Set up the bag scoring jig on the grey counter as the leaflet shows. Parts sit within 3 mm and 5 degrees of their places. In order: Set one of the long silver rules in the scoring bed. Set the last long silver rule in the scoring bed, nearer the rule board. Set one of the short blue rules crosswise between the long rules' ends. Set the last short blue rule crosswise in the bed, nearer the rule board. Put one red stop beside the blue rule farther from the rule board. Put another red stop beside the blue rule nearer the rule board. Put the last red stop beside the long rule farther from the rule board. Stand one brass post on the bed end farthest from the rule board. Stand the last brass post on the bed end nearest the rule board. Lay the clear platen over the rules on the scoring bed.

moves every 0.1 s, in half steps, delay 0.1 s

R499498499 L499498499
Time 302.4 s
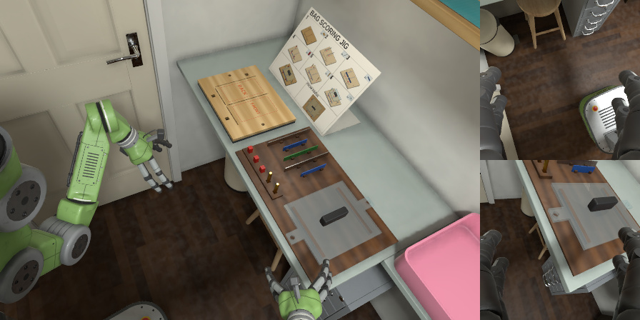C554 R554706313517556581593465505126t518426647i518574647m482574647r482426647e471683239 L459707390549587505514498401126t518574647i518426647m482426647r482574647e410694325

R499494499 L499494499
R499480499e500482500 L499480499e500482500
R499462499e500466500 L499462499e500464500
R499452499e500456500 L499452499e500456500
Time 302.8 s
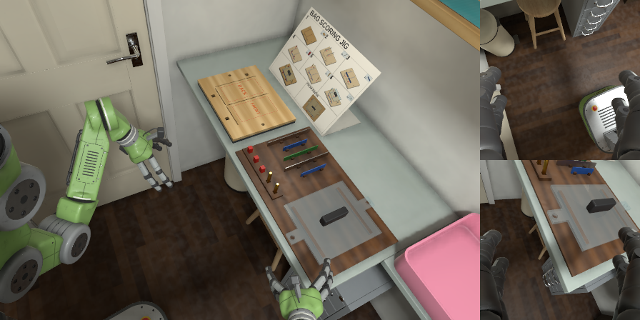C554 R554703313517556581594465505126t518426647i518574647m482574647r482426647e471682239 L459704390549587505514498401126t518574647i518426647m482426647r482574647e410692325

R497452497e500456500 L497452497e501456501
R497458497e500456500 L499456499e500458500
R499470499e500464500 L499470499e500466497
hold
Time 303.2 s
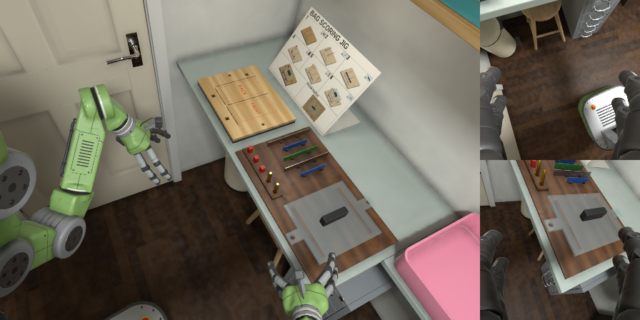C554 R554694313517556581594465505126t518426647i518574647m482574647r482426647e471672239 L459695390549587506514498401126t518574647i518426647m482426647r482574647e410683325

hold
hold
hold
hold
R497498497497494494500t500504500i500496500m500496500r500504500 L497508497501504501500t500496500i500504500m500504500r500496500
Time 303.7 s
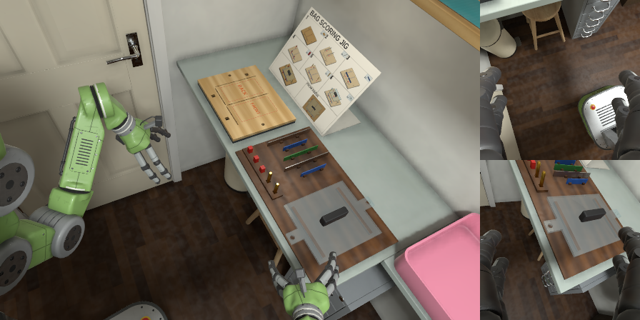C554 R554693313517556581594465505126t518426647i518574647m482574647r482426647e471670239 L459694390549587505514498401126t518574647i518426647m482426647r482574647e410681325

R497498497494490489500t500509500i500491500m500491500r500509500 L496520496503510503500t500490500i500510500m500510500r500490500
R497498497493488487500t500512500i500489500m500489500r500511500 L499542493503518506500t500488500i500512500m500512500r500488500
R496498499490486487500t500510500i500489500m500489500r500511500 L498562490503526508500t500490500i500511500m500511500r500489500
R497498500489480483500t500507500i500489500m500489500r500511500 L500578486504532510500t500493500i500511500m500511500r500489500
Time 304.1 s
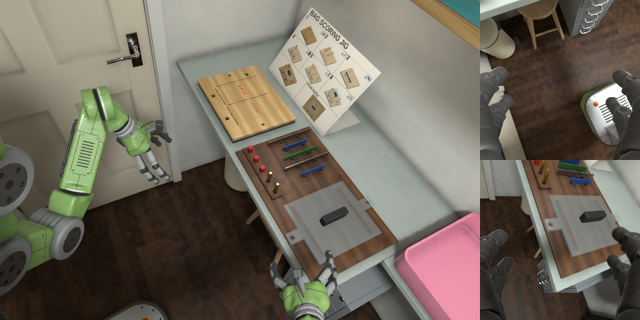C554 R554693313516558580591459511113t518435647i518565647m482565647r482435647e472670239 L459699389547588503507500400113t518564647i518436647m482436647r482564647e410682324

R497498500487476479500t500505500i500489500m500489500r500511500 L500586483506534511500t500495500i500511500m500511500r500489500
R496500499484476476500t500505500i500489500m500489500r500511500 L500590480507534513500t500495500i500511500m500511500r500489500
R496500499484476476500t500506500i500489500m500489500r500511500 L500592477507534513500t500494500i500511500m500511500r500489500
R496498499484474476500t500507500i500489500m500489500r500511500 L497592475507534513500t500493500i500511500m500511500r500489500
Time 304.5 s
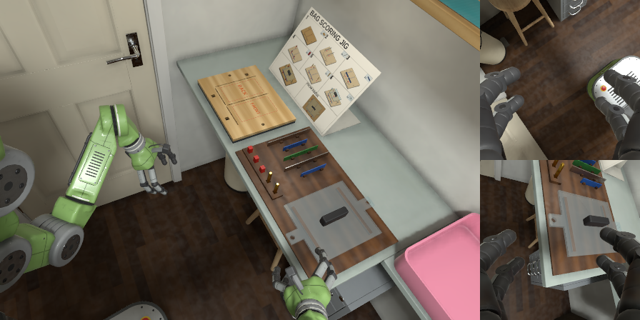C554 R553694313512564576580449530091t518444647i518551647m482551647r482449647e474670240 L459718386539592496482503402091t518556647i518449647m482449647r482551647e409685321

R496498499484474476500t500508500i500489500m500489500r500511500 L497594472509536514500t500492500i500511500m500511500r500489500
R497498500486476478500t500509500i500489500m500489500r500511500 L495594470509536514500t500491500i500512500m500512500r500488500
R497500500486476478500t500509500i500488500m500488500r500512500 L494594469507534513500t500491500i500512500m500512500r500488500
R494500500484474476500t500509500i500488500m500488500r500512500 L493592465509534511500t500491500i500512500m500512500r500488500
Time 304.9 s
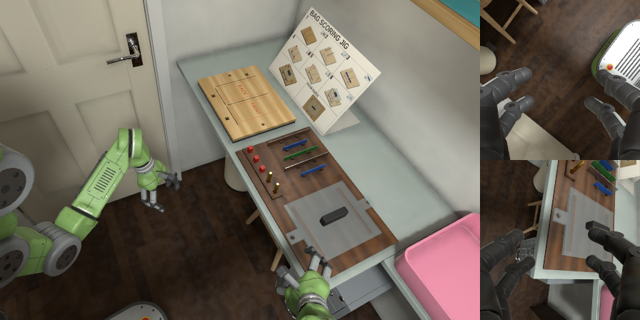C554 R553694313511570571563440550068t518454647i518538647m482538647r482462647e477669241 L458738380527596492456505410068t518546647i518462647m482462647r482538647e408688317

R494498500484474476500t500510500i500487500m500487500r500513500 L491592463509534511500t500490500i500511500m500511500r500489500
R494500497486476478500t500512499i500487499m500487499r500513499 L487592459507534513500t500488500i500506500m500506500r500494500
R493500499486476478500t500512499i500487499m500487499r500513499 L484590459507534513500t500488500i500504500m500504500r500496500
R494500500487474476500t500512500i500494500m500494500r500506500 L480588455509534511500t500497499i500505499m500505499r500495499
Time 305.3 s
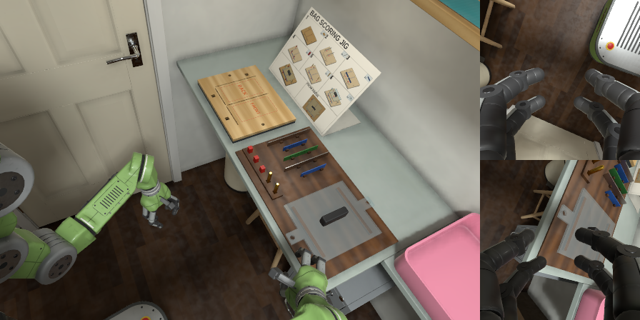C554 R552694313511576564541438566040t518467647i518523647m482523647r482477647e478669243 L456759373516598491434504425042t518533647i518475647m482475647r482525647e405691314

R494500500487474476500t500511500i500495500m500495500r500505500 L477586455509534511500t500492497i500515495m500515495r500485495
R493500501484476476500t500511500 L471584452509536511500t500496500i500500499m500500499r500500499
R492500500484476476500t500505498i500489497m500489497r500511497 L467580451507536510500t500494499i500505498m500505498r500495498
R492502500486474478500t500501500i500499500m500499500r500501500 L458576448507536510500t500499501i500493502m500493502r500507502
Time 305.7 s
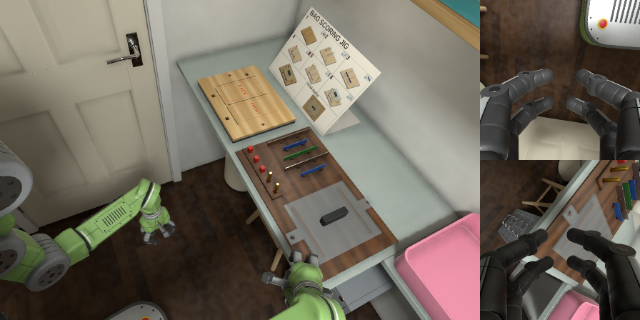C554 R551695313513580558516440578017t518482646i518515647m482515647r482485647e478670244 L451778363505600494417500445024t518524645i518484644m482484644r482516644e402692311

R492504500487474476500t500502500i500498499m500498499r500502499 L453570448509536508500i500495502m500495502
R489504500487476476500t500508498i500492497m500492497r500508497 L446562447509536508500t500501501
R486504500484476476500t500502501i500503501m500503501r500497501 L440556447509536508500r500503501
R482506502484476476500t500499501 L433548448510534507500
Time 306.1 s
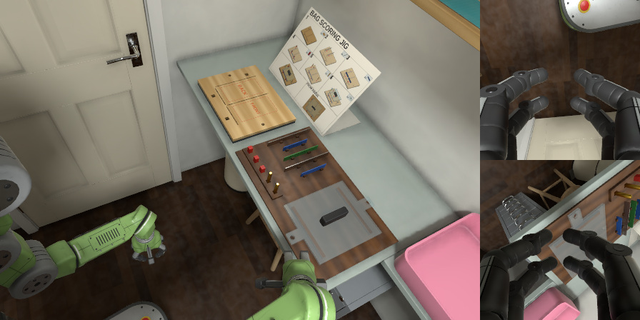C554 R549696313517583553491448585007t518486646i518510645m482510645r482490645e476671244 L442794353496600499405496469029t518523646i518478646m482478646r482522646e396693307

R476508502486478478500 L430540454509532506500
R467512502487478479500 L435528461507528504500
R465514502487478479500 L443518467507522504500
R470512502486476478500 L460508478506516503500
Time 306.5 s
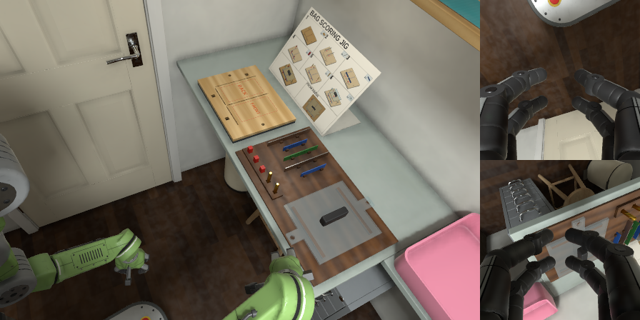C554 R545698313523585547468461586012t518486646i518514647m482514647r482486647e472674243 L427803343492599506401492492030t518523647i518478647m482478647r482523647e387691301

R479508502486474478500 L474504486504510501500
R484508502486474478500 L489502494
R490506502487476476500
R492504500487476479500
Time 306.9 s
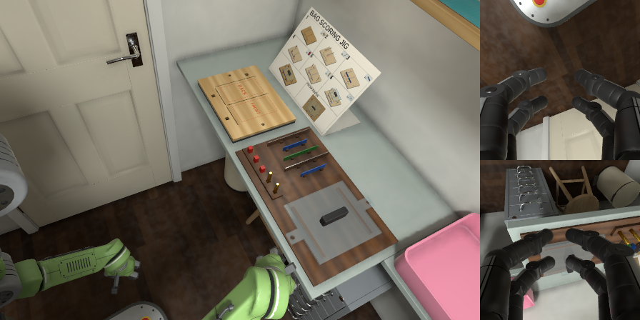C554 R540700314528586543449475583013t518485647i518514647m482514647r482486647e468676241 L421804340491599510400491500030t518523647i518478647m482478647r482523647e383689299

R492502500488476480500
R493502499490480482500
R494500500491486486500
R497500500494490492500
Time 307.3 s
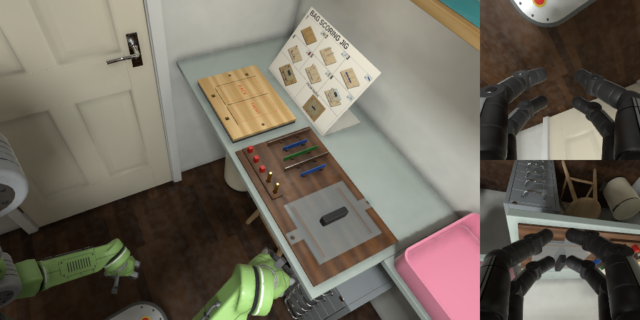C554 R539701314535584541431494573013t518485647i518514647m482514647r482486647e465678239 L421804340491599510400491500030t518523647i518478647m482478647r482523647e383689299

R497500500496492493500
hold
hold
R500500500
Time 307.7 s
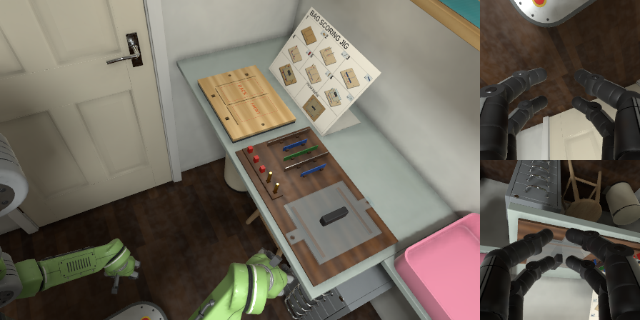C554 R538701314538584540427500568013t518485647i518514647m482514647r482486647e465679239 L421804340491599510400491500030t518523647i518478647m482478647r482523647e383689299

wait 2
B501503499
B504509497
B507515495
B509522493
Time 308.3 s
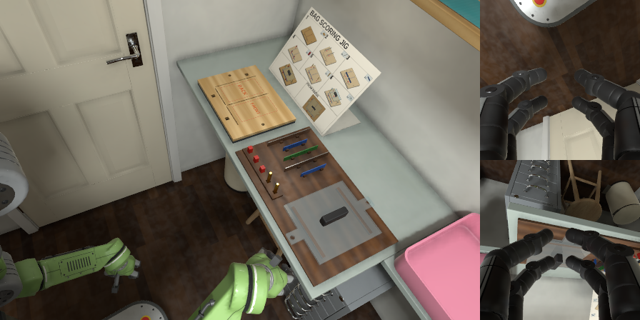C554 R538701314538584540427500569013t518485647i518514647m482514647r482486647e464679240 L421804341491599511400491500030t518523647i518478647m482478647r482523647e383689300

B512528491
B515534488
B517539487
B519544485
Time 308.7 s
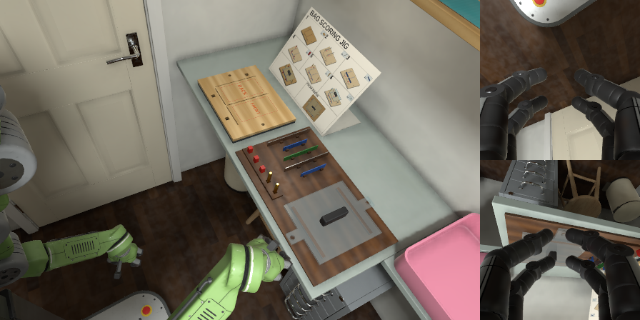C554 R537701324539584539429500571013t518485647i518514647m482514647r482486647e462679251 L421804353492599511400491503030t518523647i518478647m482478647r482523647e382689314

B521548484
B524552482
B525556481
B527560479
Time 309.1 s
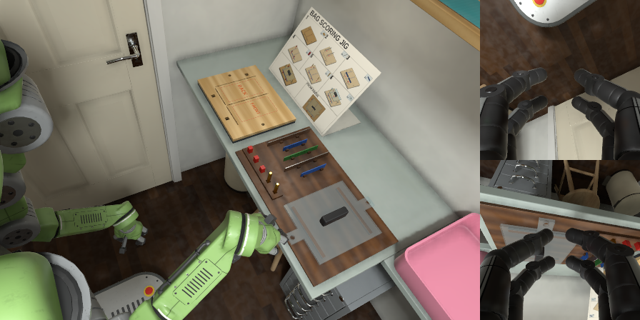C554 R537701340541584537433500574013t518485647i518514647m482514647r482486647e458679271 L422804375492599511401491508030t518523647i518478647m482478647r482523647e381689337

B528563479
B529564478
B529566478
B530567477
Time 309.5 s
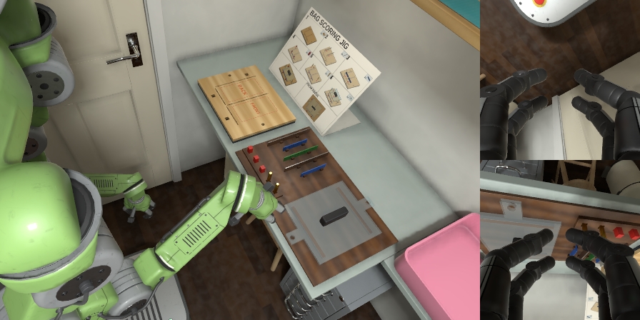C554 R538701362543584534438500578013t518485647i518514647m482514647r482486647e454679298 L425804404493599511401491514030t518523647i518478647m482478647r482523647e382689368

B530567477
B530567477
B529566477
B529564478
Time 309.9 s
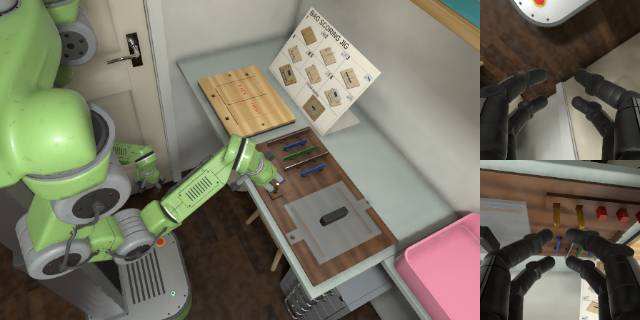C554 R540701384545584531443500582013t518485647i518514647m482514647r482486647e452679326 L430804434494599512403491521030t518523647i518478647m482478647r482523647e385689402

B528562479
B527560480
B525557481
B523553482
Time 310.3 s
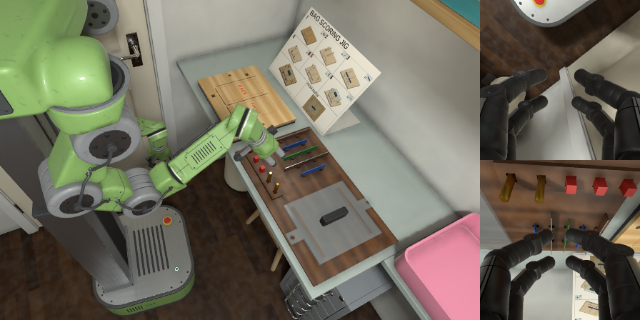C554 R543701406547584528449500586013t518485647i518514647m482514647r482486647e452679353 L437804462494599512404491527030t518523647i518478647m482478647r482523647e389689433

B521549483
B520544485
B517539487
B514533489
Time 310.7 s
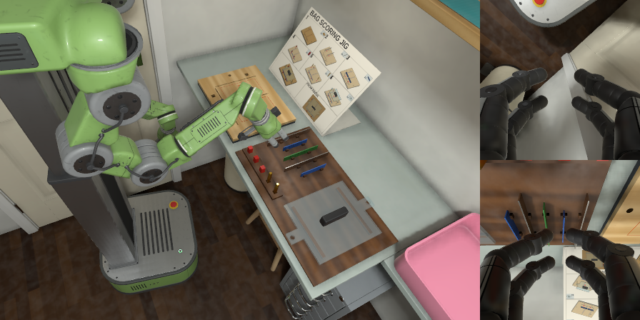C554 R546701421548584526453500588013t518485647i518514647m482514647r482486647e453679375 L443804482495599512405491531030t518523647i518478647m482478647r482523647e395689457

B512527491
B510522493
B507516494
B504509496
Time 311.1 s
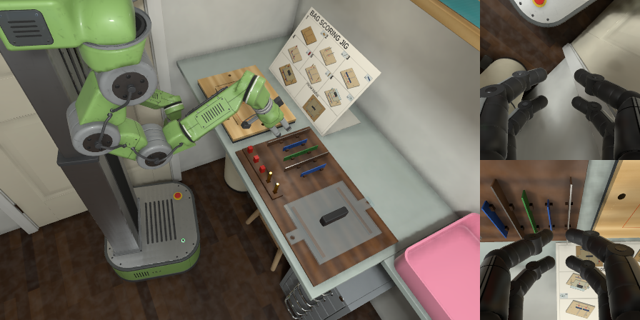C554 R549701432549584524456500590013t518485647i518514647m482514647r482486647e454679387 L448804497495599513407491535030t518523647i518478647m482478647r482523647e398689471

hold
hold
R507504501499500501500
R520512511497500506500
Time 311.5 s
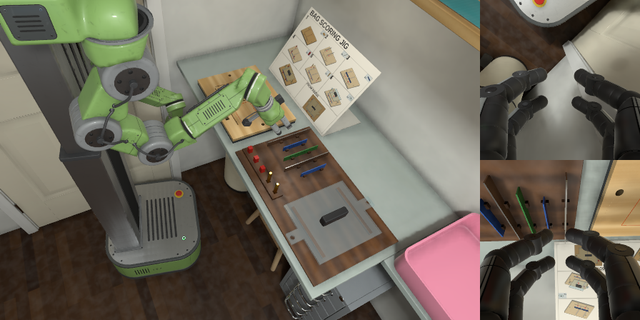C554 R550701434549584524456500590013t518485647i518514647m482514647r482486647e455679389 L449804499495599513407491535030t518523647i518478647m482478647r482523647e399689474

R533520521494500514500
R541526526490500521500
R546530528486500528500
R544534526485500533500
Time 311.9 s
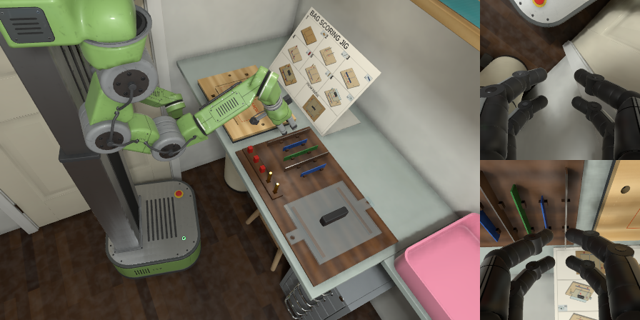C554 R556705437541589520456500590013t518485647i518514647m482514647r482486647e465677394 L449804499495599513407491535030t518523647i518478647m482478647r482523647e399689474

R540538522483500534500
R537542519483498534500
R530544515485498530500
R521546513488500527500
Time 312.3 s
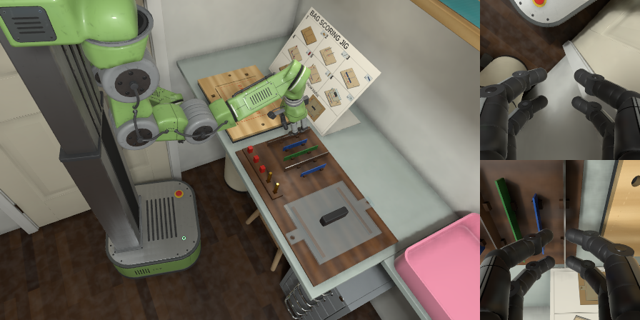C554 R565714442517598509456500590013t518485647i518514647m482514647r482486647e486668404 L449804499495599513407491535030t518523647i518478647m482478647r482523647e399689474

R511550508489500520500
R506548506493500513500
R501538501497500506500
R499524499
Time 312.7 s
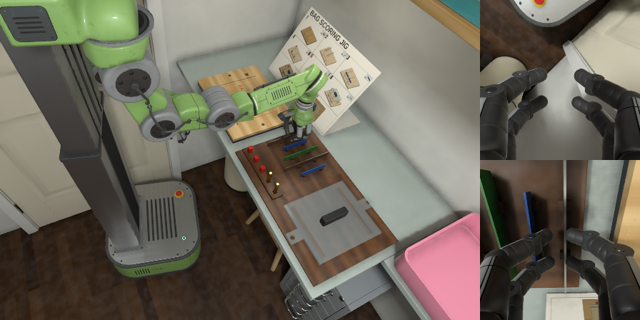C554 R568725444500600500456500590013t518485647i518514647m482514647r482486647e498663410 L449804499495599513407491535030t518523647i518478647m482478647r482523647e399689474

R496516496
hold
Rm500503502
hold
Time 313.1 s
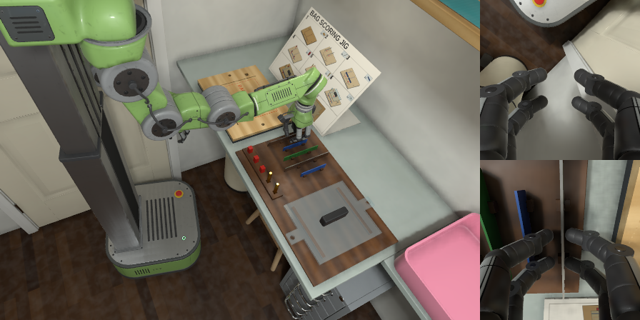C554 R568727445501600501455499590013t518485647i518514647m482512645r482486647e499663410 L449804499495599513407491535030t518523647i518478647m482478647r482523647e399689474

R497512494m500504503
R497506494
R496498496
R490488499m500504503
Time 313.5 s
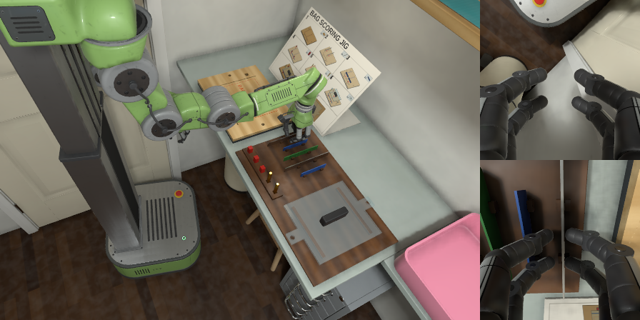C554 R568727445501600501456499590013t518485647i518514647m482513645r482486647e498663410 L449804499495599513407491535030t518523647i518478647m482478647r482523647e399689474

R486476500
R484468499m500501500
R483468497m500499499
R487478496m500498499
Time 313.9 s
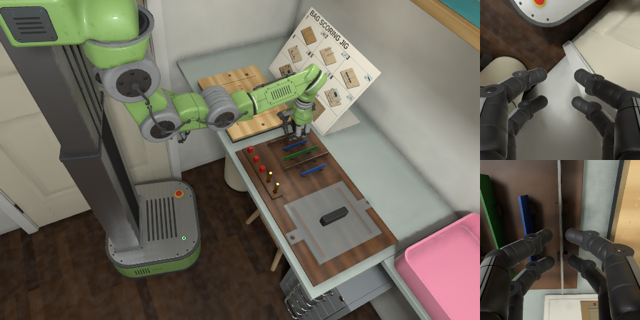C554 R566723444500600501456500590013t518485647i518514647m482516648r482486647e497663410 L450804499495599513407491535030t518523647i518478647m482478647r482523647e399689474

R494486497
R499492499m500499499
hold
hold
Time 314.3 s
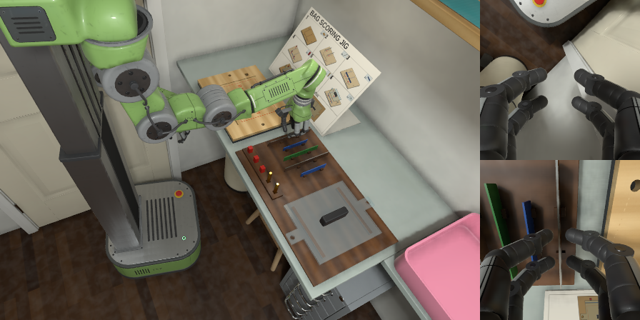C554 R565719444500600500456500590013t518485647i518514647m482515647r482486647e496662410 L449804499495599513407491535030t518523647i518478647m482478647r482523647e399689474

hold
hold
hold
hold
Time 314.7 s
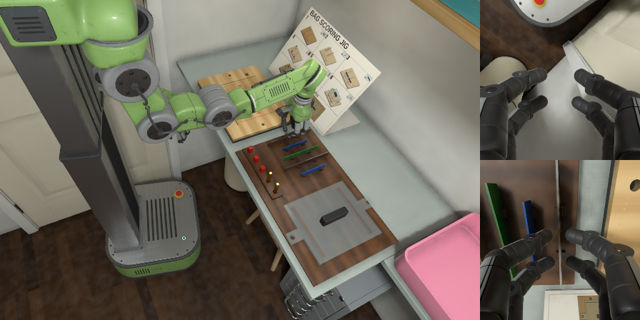C554 R564719444500600500456500590013t518485647i518514647m482514646r482486647e496662410 L449804499495599513407491535030t518523647i518478647m482478647r482523647e399689474

R497498497
hold
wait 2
R497506500
R497514500
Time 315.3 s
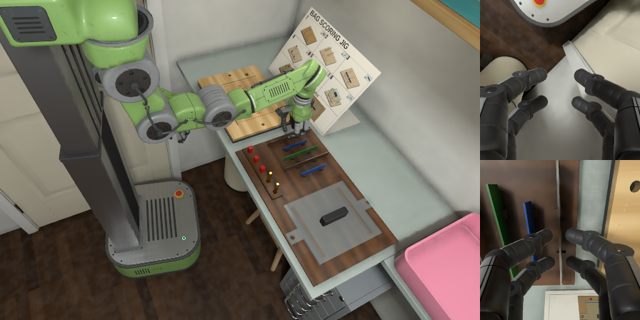C554 R564719444500600500456500590013t518485647i518514647m482514646r482486647e495662409 L449804499495599513407491535030t518523647i518478647m482478647r482523647e399689474

R497522500
R499526501t500503500i500497500m500498500r500503500
R497522500t500505500i500495500m500496500r500505500
R499512499t500505500i500495500m500496500r500505500
